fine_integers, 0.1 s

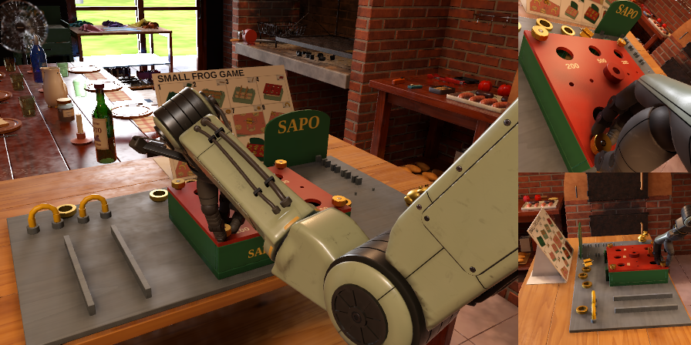R 657 157 110, 0 0 -100, 72 -70 0, 15, tips 12 39 148, 32 73 150, 7 74 149, -13 51 68. Base. Camera -43 308 522, 88 -27 -39, -28 -96 3
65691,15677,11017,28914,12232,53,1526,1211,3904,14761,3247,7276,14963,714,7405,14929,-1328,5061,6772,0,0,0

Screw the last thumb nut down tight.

65637,15479,11101,29605,10444,49,41,2726,6600,13761,2894,6000,14500,688,6111,14360,-1428,5161,6772,-8,-1,-4
